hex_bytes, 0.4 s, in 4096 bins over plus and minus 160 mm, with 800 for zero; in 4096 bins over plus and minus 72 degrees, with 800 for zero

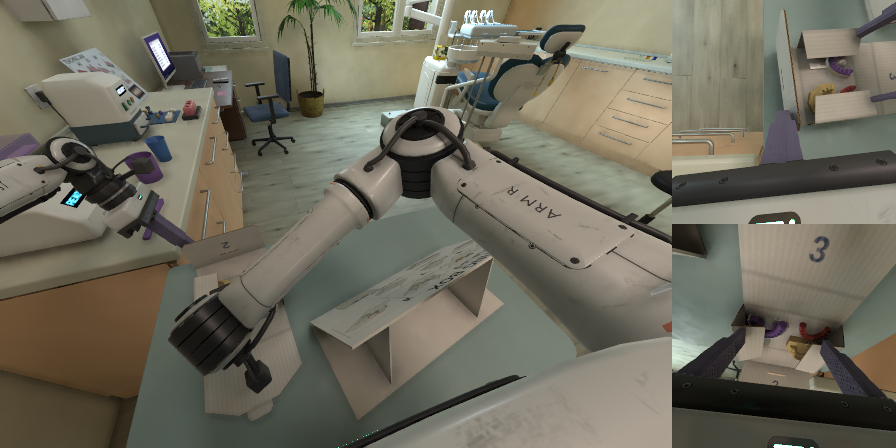R -196 455 220, -27 82 51, -88 1 -48, 120. L -349 427 352, 40 91 3, 42 -16 -89, 0. Base. Camera 1368, 0 70 71, 100 0 0

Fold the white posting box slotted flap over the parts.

8008008008008008000FD78470E9327D17FF7EBFFF800800800
